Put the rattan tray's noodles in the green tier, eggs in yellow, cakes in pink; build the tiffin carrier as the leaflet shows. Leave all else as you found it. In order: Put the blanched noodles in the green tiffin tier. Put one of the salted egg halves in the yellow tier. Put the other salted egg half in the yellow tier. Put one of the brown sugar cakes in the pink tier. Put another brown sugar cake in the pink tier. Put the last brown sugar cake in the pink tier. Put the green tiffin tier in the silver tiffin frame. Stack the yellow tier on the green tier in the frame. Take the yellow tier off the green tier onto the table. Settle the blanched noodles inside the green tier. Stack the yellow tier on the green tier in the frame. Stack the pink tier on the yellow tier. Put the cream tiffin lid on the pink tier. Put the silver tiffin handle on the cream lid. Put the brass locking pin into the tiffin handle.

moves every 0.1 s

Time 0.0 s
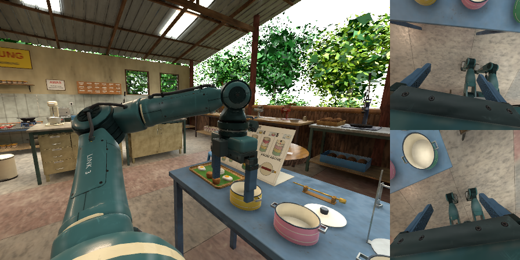C511 R580546280500600501545500411110e584503205 L520552348501600500544500410110e446514346 E563510

hold
R500498500 L500498500
R500494500e500494500 L500494500e500494500
R500489500e500488500 L500489500e500488500
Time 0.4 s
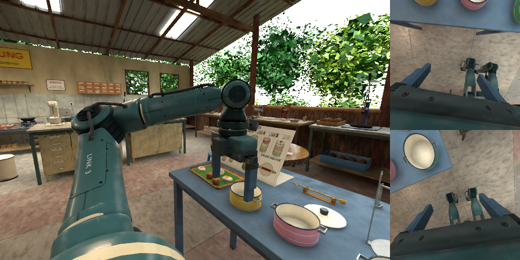C511 R580546280500600501545500411110e584504205 L520552348501600500544500410110e446514346 E563510

R500484500e500483500 L500484500e500483500
R500479500e500480500 L500479500e500480500
R500474500e499477500 L500474500e501476499
R500474500e499477501 L500473500e501476499
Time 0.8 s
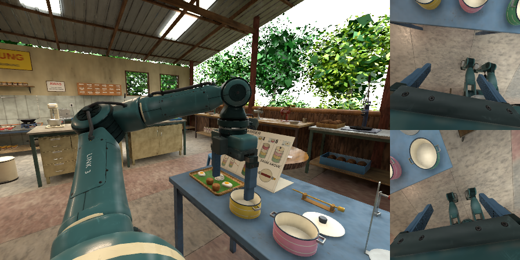C511 R580545280500600501545500411110e584504205 L520551348501600500544500410110e446514345 E563510

R500477500e499478500 L500477500e500478499
R500479500e500480500 L500480500e500479500
R500481500e501480500 L500481500e500480500
R500480500e500480500 L500480500e500480500
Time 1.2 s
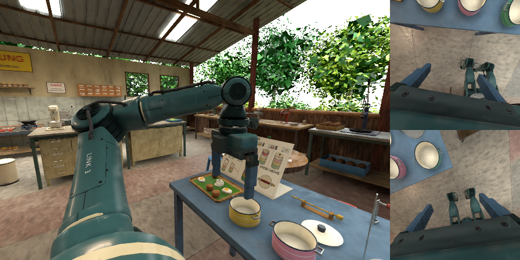C511 R580545280500600500545500411110e584504205 L520550348501600500544500410110e446514345 E563510

R500481500e500480500 L500481500e500481500
R500480500e500480500 L500480500e500480500
R500481500e500480500 L500481500e500480500
R500480500e500480500 L500480500e500480500
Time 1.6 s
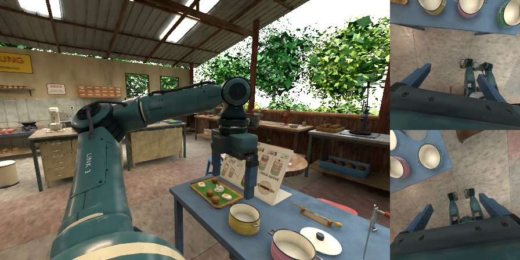C511 R580545280500600500545500411110e584504205 L520551348501600500544500410110e446514345 E563510

R500480500e500480500 L500479500e500480500
R500479500e500480500 L500480500e500480500
R500481500e500480500 L500481500e500480500
R500481500e500480500 L500481500e500480500
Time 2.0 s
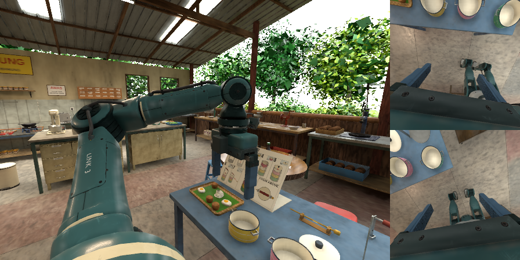C511 R580545280500600500545500411110e584504205 L520550348501600500544500410110e446514345 E563510

R500481500e500480500 L500481500e500481500
R500480500e500481500 L500480500e500481500
R500481500e500481500 L500480500e500481500
R500484500e501482500 L500484500e499482501
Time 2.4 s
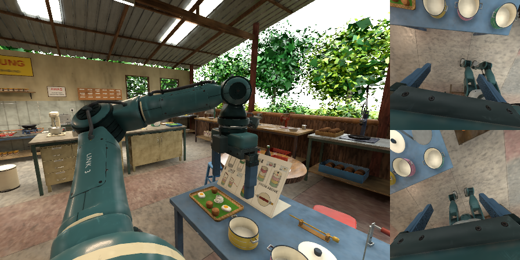C511 R580545280500600501545500411110e584504205 L520550348501600500544500410110e446514345 E563510

R500489500e502484499 L500490500e499486502
R500495500e502491500 L500495500
hold
hold
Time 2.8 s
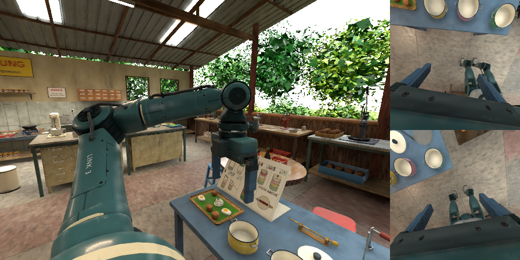C511 R580547280500600500545500411110e585504205 L520553348501600500544500410110e446514346 E563510

hold
hold
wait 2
L499501502500499499500
L498502504499498499500
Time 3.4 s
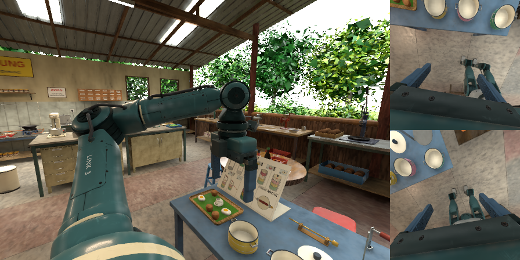C511 R580546280500600501545500411110e585504205 L519553348502600500545499411110e446514346 E563510

L496503506499497498500
L496504507499495497500e492509501
L496506509498494496500e490511500
L495508510497494496500e490515502
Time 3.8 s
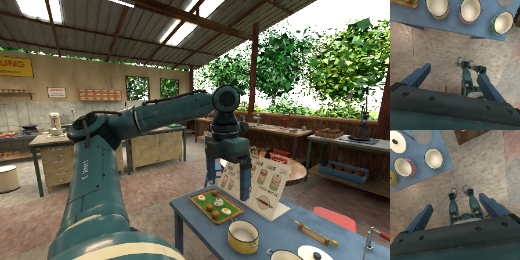C511 R580546280500600501545500411110e585503205 L518555352507600498551495414110e443518347 E563510

L496510511497494495500e490520504
L497512511497493495500e490521504
L499514510496493495500
L502515509495494495500
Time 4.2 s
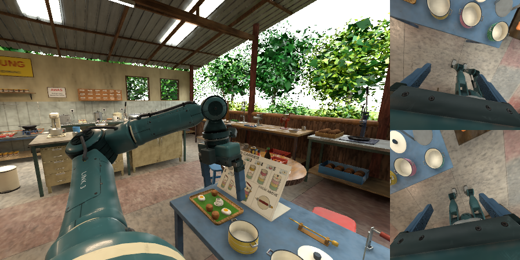C511 R580546280500600501545500411110e585504205 L517560356515599493559485420110e439528349 E563510

L505517508495495495500e499528508
L509518505495495495500e502530509
L514519503496496495500e505529509
L518519500496498495500e510528510
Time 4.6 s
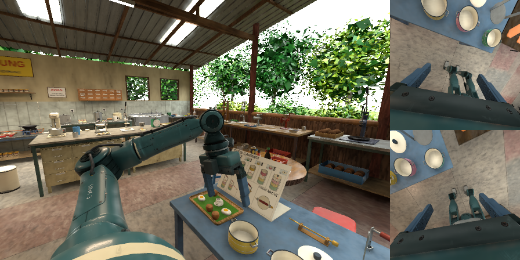C511 R580546280500600501545500411110e585503205 L522568358523596487562475426110e440540352 E563510

L522517497496499496500e515527511
L526515495497500496500e520524511
Re500499500 L530514492499502497500e524520511
L532511489500503497500e527516512
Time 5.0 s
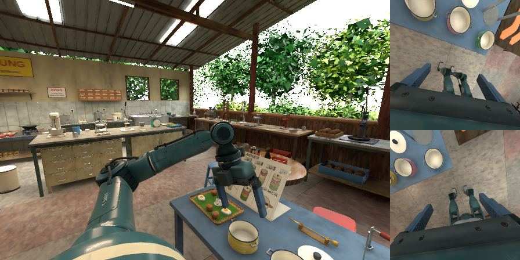C511 R580546280500600501545500411110e584503205 L532574355527595483560469426110e448551357 E563510

L536506486502504497500e530510511
Re500498500 L535504485503504499500e532505509
L533501485504504499500e532499508
L532499485506504499500e532496507
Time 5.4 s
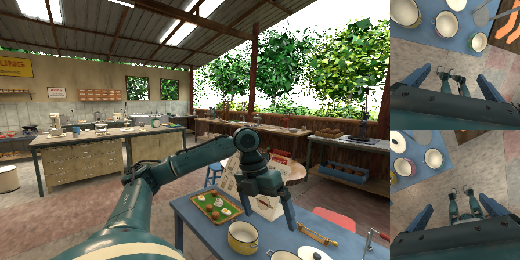C511 R580547280500600500545500411110e585504205 L549576348529595486554472421110e462554361 E563510

Re499501500 L530496485507504499500e530491505
Re499501499 L527494486508504499500e528488503
L525493488509504499500e526486501
L522493489509504499500e523484500
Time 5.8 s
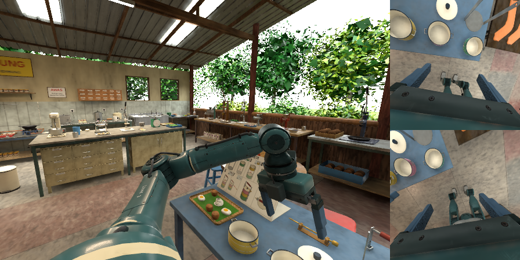C511 R580546280500600500545500411110e584503205 L560573342529596496548482414110e474549362 E563510

L519492491509503500500e520482499
L516492492509502500500e518482498
L514492494509501499500e516483497
L512492495508501499500e513485497
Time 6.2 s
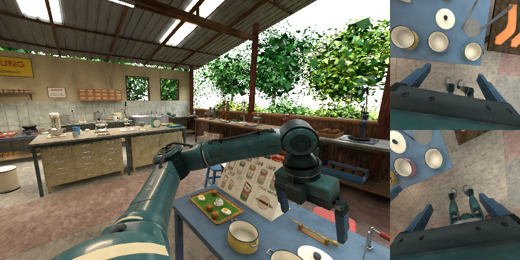C511 R580546280500600500545500411110e584503205 L566570339530595507546492412110e483541361 E563510

L509493497506501500500e510487497
L507495498505501500500e508489497
L505496499504501499500e504492498
L502497499503500499500
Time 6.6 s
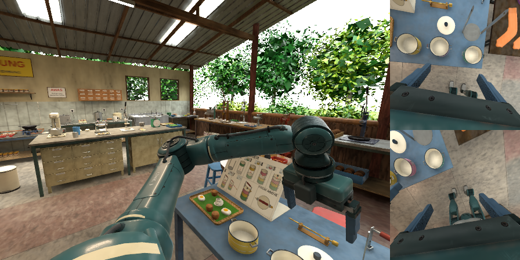C511 R580546280500600501545500411110e584503205 L570567338531594515545499411110e486536360 E563510

hold
L500500500
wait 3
R499500501
R497501502501501502500
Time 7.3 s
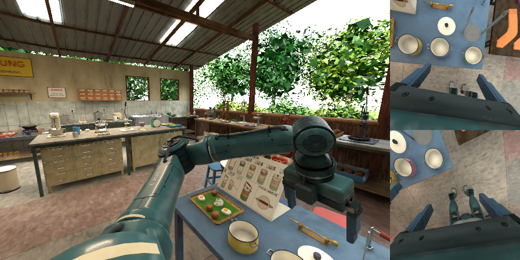C511 R580546280500600500545500411110e584503205 L570567338531594516545500411110e486536360 E563510

R494501505503503504500
R491502507505505507500
R488502510506506510500
R484501513508508513500e505505496
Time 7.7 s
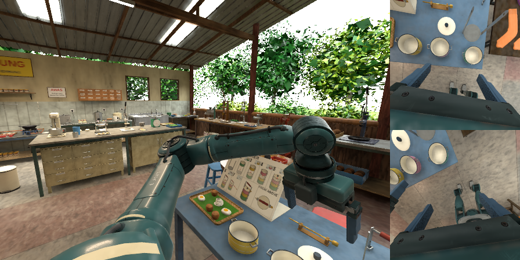C511 R576547283490599507539510409110e586505205 L570567338531594516545500411110e486536360 E563510

R481499515509511515500e505504495
R478496517509513519500e507506495
R475492520510515523500e509509495
R475487522510518526500e509510493
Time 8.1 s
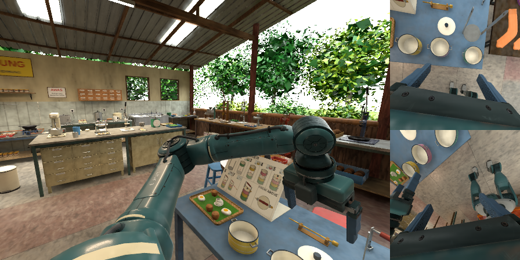C511 R567545290467591525515531406110e589508203 L570567338531594516545500411110e486536360 E563510

R476482523509520529500e510511492
R478475524507522533500e510512492
R483468524505524538500e511514491
R490462524504526542500e511515490
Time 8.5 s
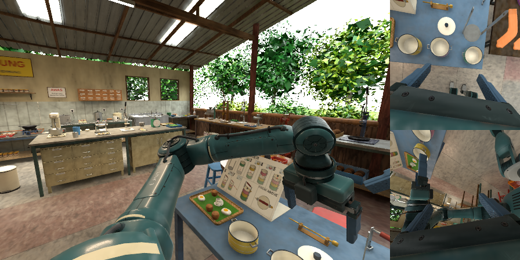C511 R557535300440564549467536413110e593513200 L570567338531594516545500411110e486536360 E563510

R500458523502527545500e512516488
R511455522499528549500e511516488
R523455520496527553500e511518488
R536459518494527557500e511520488
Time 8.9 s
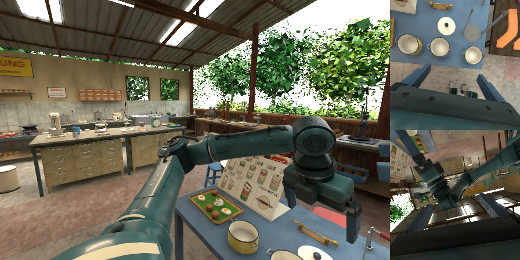C511 R561516310436518575423492437110e597519195 L570567338531594516545500411110e486536360 E563510

R550466515493526560500e510520487
R561476510492525562500e509519486
R569488505490525562500e508518485
R565496501490524555500e504508484
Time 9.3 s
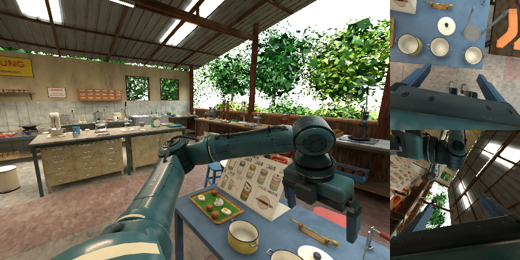C511 R586505315471485594447420471110e601527189 L569567338531594516545500411110e486536360 E563510

R559501496491525547500
R553506490490525542500
R551516484490526541500 L500500500
R547524477490527541500
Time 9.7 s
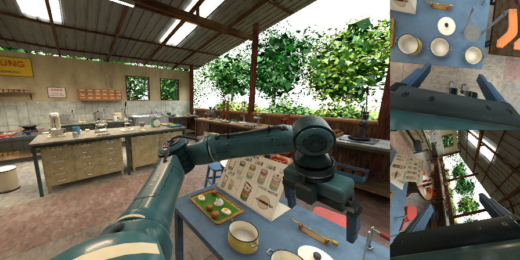C511 R608507312511491599497400492110e600524182 L570567338531594516545500411110e486536360 E563510

R542532471489527540500
R534537465489527539500
R529539456490528537500e495491483
R528537446491529534500
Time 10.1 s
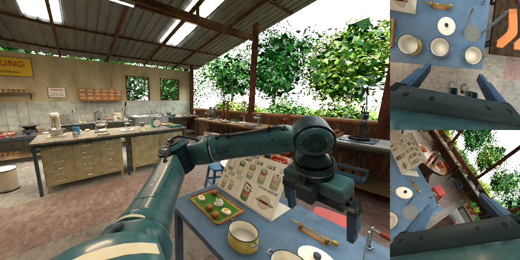C511 R626524295548528583558419494110e598520175 L570567338531594516545500411110e486536360 E563510

R524535439492529532500
R515534437492529530500
R506532437492528528500
R499530438492526525500
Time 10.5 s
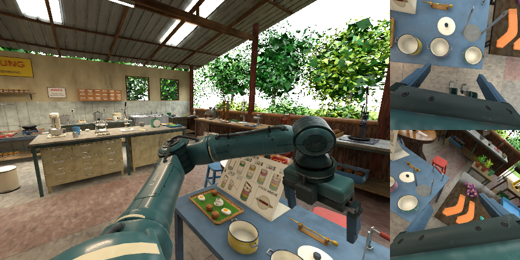C511 R633537272558557558580446474110e596520165 L570567338531594516545500411110e486536360 E563510

R493527440491524523500
R491526447493523522500
R494528458499524521500e501514485
R496530466503524519500e503521485
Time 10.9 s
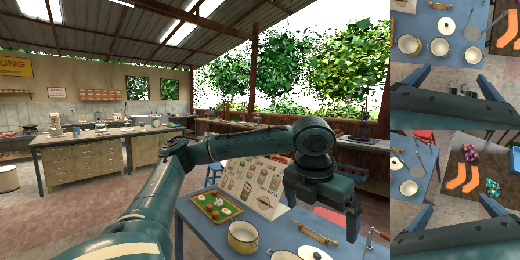C511 R630550246548582530579474444110e595523156 L570567338531594516545500411110e486536360 E563510

R497529470504523517500e502521486
R496524473503520514500e500518487
R495520476502518512500e500517488
R496517479501516510500e499513490
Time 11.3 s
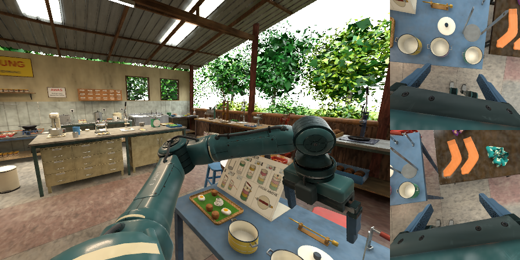C511 R628561234537590521561494421110e596532150 L570567338531594516545500411110e486536360 E563510

R496514482500514508500e499510492
R496512485500511506500
R497508489500508505500
R498505493500505503500
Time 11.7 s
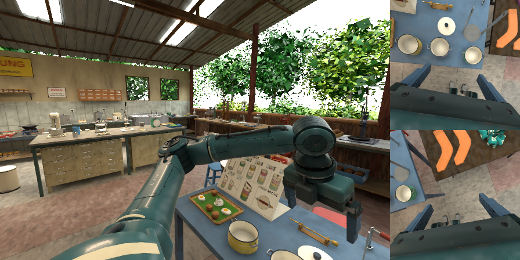C511 R626566227531594516547499412110e595535147 L570567338531594516545500411110e486536360 E563510

R499502497
hold
hold
E499501
E486507
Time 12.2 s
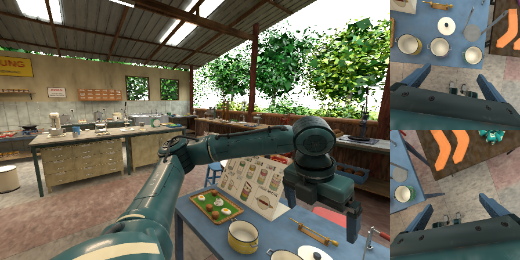C511 R626567226531594516545500411110e595535146 L570567338531594516545500411110e486536360 E563510

E460519
E426535
E394550
E370561
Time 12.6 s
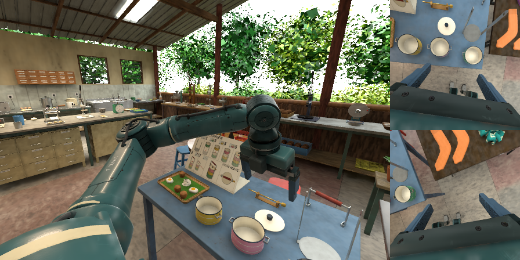C518 R623564259526594523567500425110e613533174 L540565353526594523566500425110e454533353 E548517

E357567
E357567
E371561
E397549
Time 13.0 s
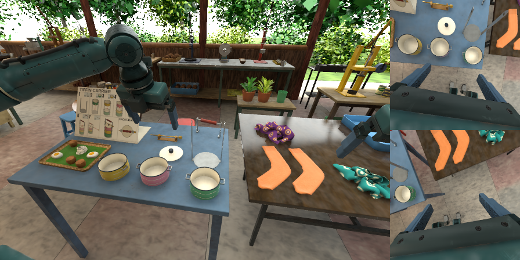C534 R584559327508594534597500477110e625528252 L463559357508594534597500477110e392528307 E514534

E432532
hold
hold
hold
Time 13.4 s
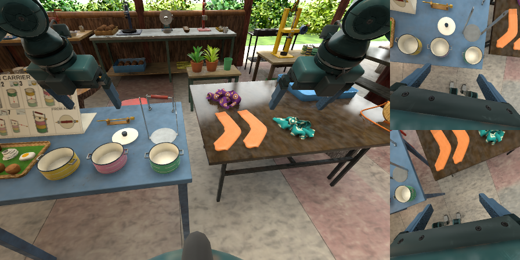C540 R560557346500594535600500500110e617526282 L435557346500594535600500500110e377526282 E500540

hold
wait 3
B500501500
B501503501
B501506501
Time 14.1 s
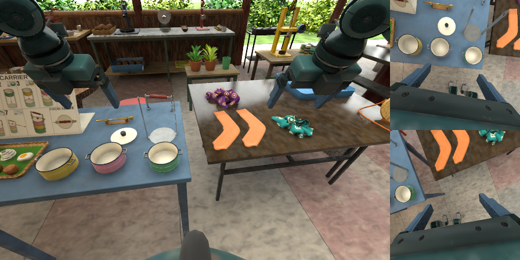C541 R559557346500594535600500501110e617526282 L434557346500594535600500500110e377526281 E500540

B501509501
B502512502
R500500500 B503515503
B503518503
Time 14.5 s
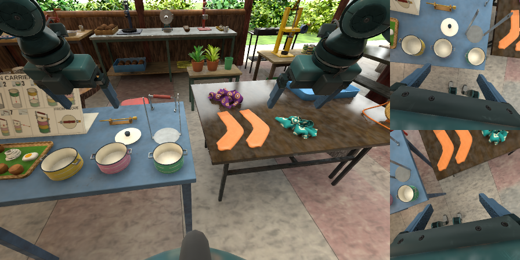C541 R559557346500594535600500501110e617526282 L434557346500594535600500500110e377526281 E500540

B503520504
B504523504
B505525505
B505528505
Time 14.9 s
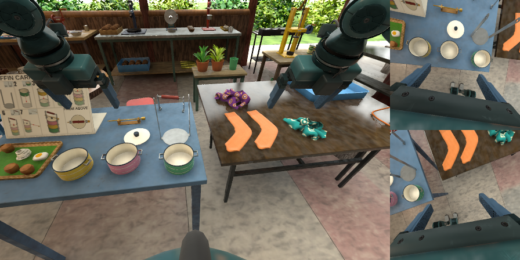C541 R559557346500594535600500501110e617526282 L434557346500594535600500500110e377526281 E500540

B505530505
B505532505
B506533506
B506535507
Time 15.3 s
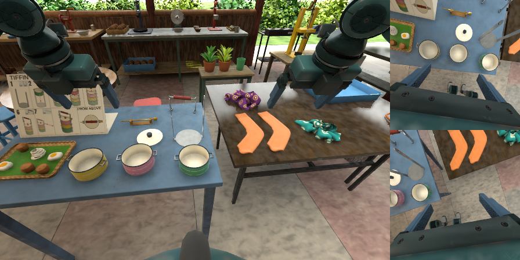C541 R559557346500594535600500501110e617526282 L434557346500594535600500500110e377526281 E500540

B506536507
B506537507
B507538507
B507539507
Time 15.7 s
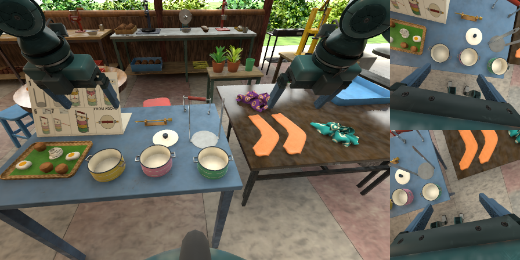C541 R559557346500594535600500501110e614526283 L434557346500594535600500500110e375526281 E500540

B507540507
B507540507
B507540507
B507540507
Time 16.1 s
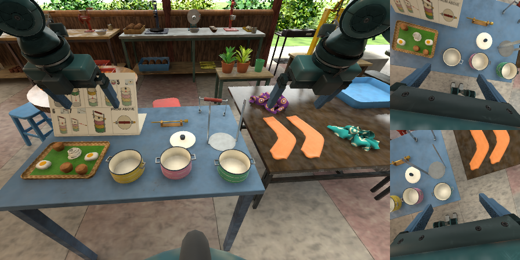C541 R559557346500594535600500501110e617526282 L434557346500594535600500500110e377526281 E500540

B506539507
B506538507
B506537507
B507537507
